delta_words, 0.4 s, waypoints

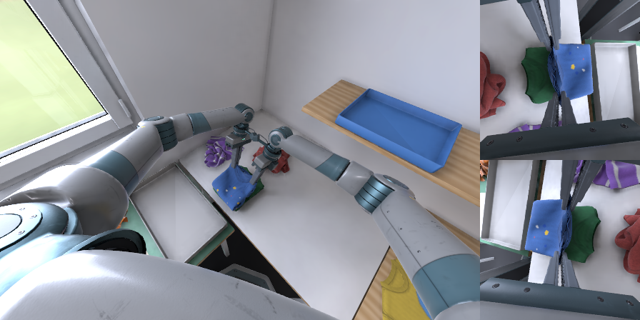R 63 695 414, -33 93 -15, 67 35 66, 7. L -26 696 507, -16 93 -33, -67 -35 -65, 7. Base. Head 18 52. Camera 1593, 0 79 61, 100 0 0

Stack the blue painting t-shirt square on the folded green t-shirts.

R right 14 down 18 away 12 tipnear 3 tipleft 3 close 1 L right 14 down 18 away 13 tipnear 2 tipleft 3 close 2 B500500500
